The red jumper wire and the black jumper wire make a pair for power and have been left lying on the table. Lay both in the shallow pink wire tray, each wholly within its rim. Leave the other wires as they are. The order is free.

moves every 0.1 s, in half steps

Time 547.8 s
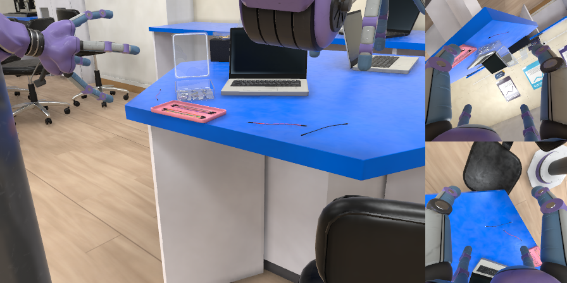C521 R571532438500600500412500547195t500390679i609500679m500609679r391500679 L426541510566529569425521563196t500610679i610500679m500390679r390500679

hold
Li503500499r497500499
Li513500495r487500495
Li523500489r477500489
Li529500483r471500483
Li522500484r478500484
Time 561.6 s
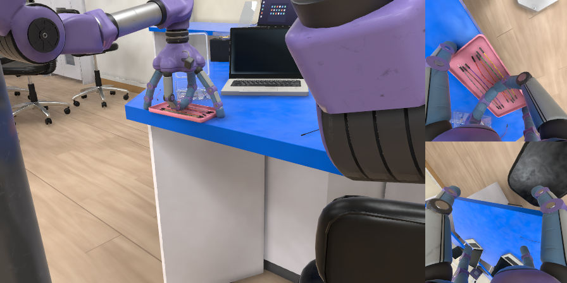C521 R605531412539585536415518550195t500390679i609500679m500609679r391500679 L473578509500600500454500411000t500507663i617500676m500492662r384500677

Lt500501500i501500499m500499500
Lt500503500i502500499m500497500
Lt500505500i501500499m500495500
Lt500508500i507499496m500493501r489499494
Li517499491r486499493
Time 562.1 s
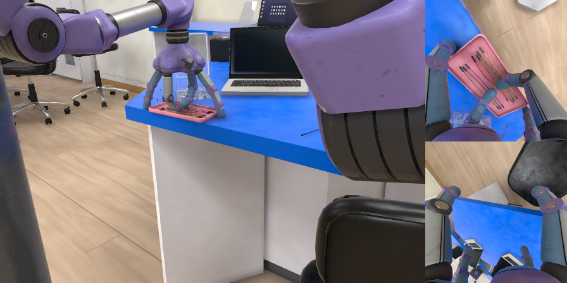C521 R605531412539585536415518550195t500390679i609500679m500609679r391500679 L473578509500600500454500411009t500514663i621500674m500486662r379500674

Li528499482r473500483
L500502500r479500485
hold
Li503500497
hold
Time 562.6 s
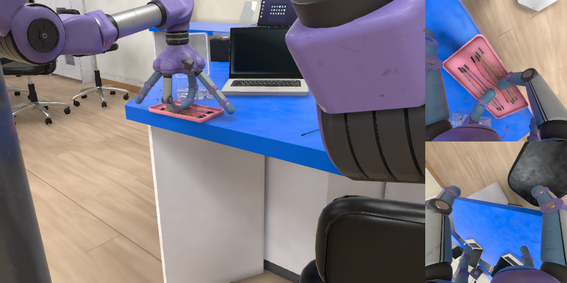C521 R605531412539585536415518550195t500390679i609500679m500609679r391500679 L473579509500600500454500411013t500516663i646499657m500484663r355500658

hold
L500488500
L502476499499500498500
L511454496497496495500
L525436492492492491500
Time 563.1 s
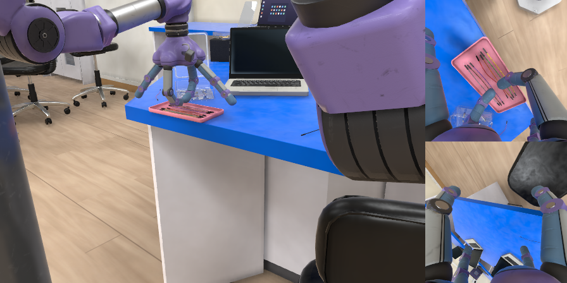C521 R605531412539585536415518550195t500390679i609500679m500609679r391500679 L475572508503600499456500410013t500516663i646500657m500484663r354500658

L543424487486488485500
L556422481481482479500
L563428477479480475500
L565436476478480474500
L565448476478480474500
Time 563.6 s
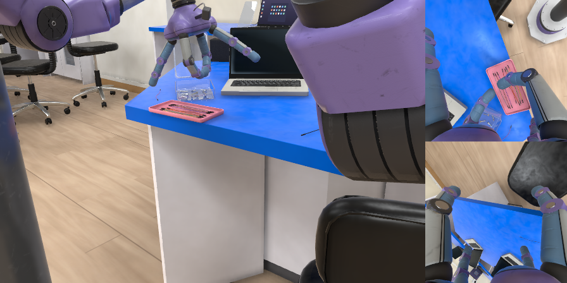C521 R605531412539585536415518550195t500390679i609500679m500609679r391500679 L490554503524596485470493405013t500516663i646500657m500484663r354500658

L565458476479480473500
L565470476479480473500
L560478476480482474500
L549488481482484478500
L536494486488488484500
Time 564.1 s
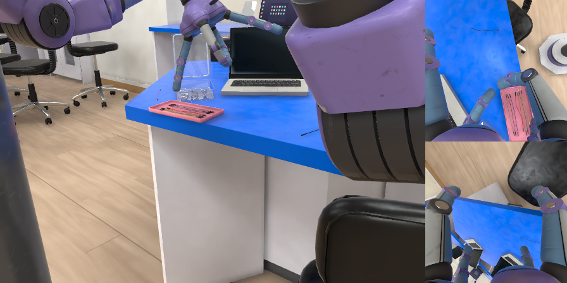C521 R605531412539585536415518550195t500390679i609500679m500609679r391500679 L506547497546586476483482403013t500516663i646500657m500484663r354500658

L519500493492494491500
L508500498
hold
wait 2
Lt500504503i498500502m500496503r501500502
Lt500524514i490500508m500476514r510500508
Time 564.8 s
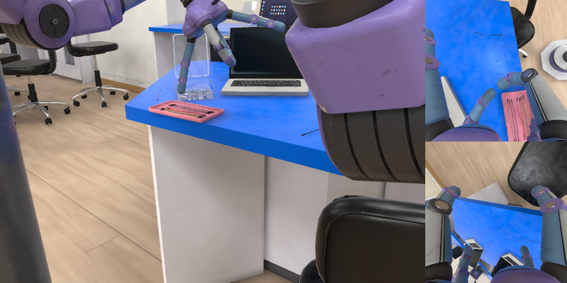C521 R605531412539585536415518550195t500390679i609500679m500609679r391500679 L507547496548584475484480403015t500517664i646500657m500483664r354500657

Lt500554521i477500516m500444521r523500516
Lt500574513i469501518m500421513r530500518
Lt500561501i474501513m500437501r521500510
Lt500539494m501460494r513500504
hold
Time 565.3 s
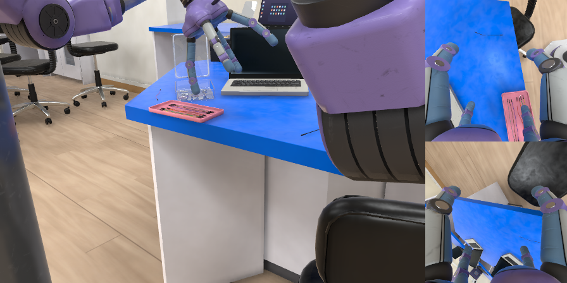C521 R605531412539585536415518550195t500390679i609500679m500609679r391500679 L507547496548584475484480403177t500599682i613500677m500402682r387500678

Li498500501m500492498
hold
hold
L510500494500498500500t500486500i487500500m500511500r512500500
L521502485497496499500
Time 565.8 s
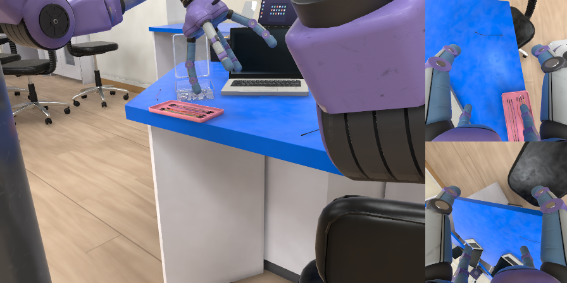C521 R605531412539585536415518550195t500390679i609500679m500609679r391500679 L508547496549584475485480403193t500606679i606500679m500394679r394500679

L535502477495496499500t500489500i489500500m500510500r511500500
L544502472492494498500t500495500i489500500m500510499r510500499
L553504467489494497500t500496500i488500500m500510500r511500500
L558506464489492497500t500495500i489500500m500510500r511500500
L561508462489492497500t500494500i489500500m500511500r512500500
